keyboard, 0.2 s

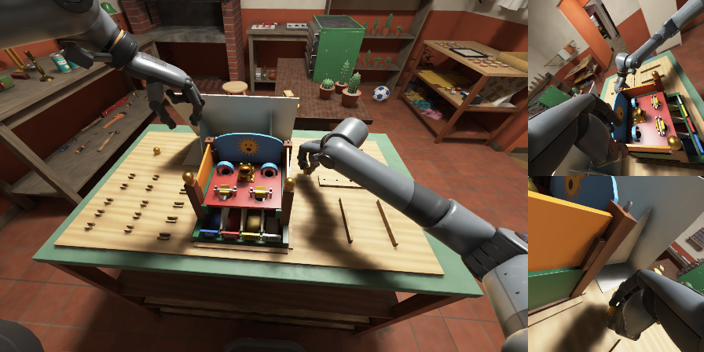R 147 479 503, -1 100 1, -43 -1 90, 14, tips 16 31 123, 25 61 125, 6 61 124, -13 40 59. L -180 232 397, 0 100 -1, -90 0 -43, 30, tips 17 -24 124, 26 -70 125, 6 -70 125, -13 -40 67. Base. Head 3 46. Camera 541, 0 72 70, 100 0 0

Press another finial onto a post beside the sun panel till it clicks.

R> x14 L> x1
